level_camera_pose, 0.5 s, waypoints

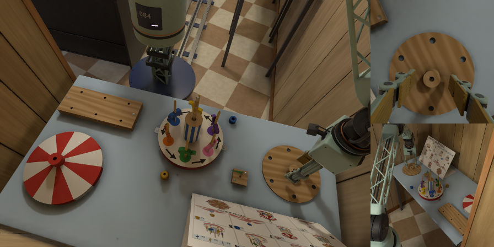R 421 680 213, 0 100 0, 70 0 72, 74. Camera 733, 5 88 48, 100 -5 0
R605670303500600500570500572074

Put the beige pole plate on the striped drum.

R605674303500600500570500572027
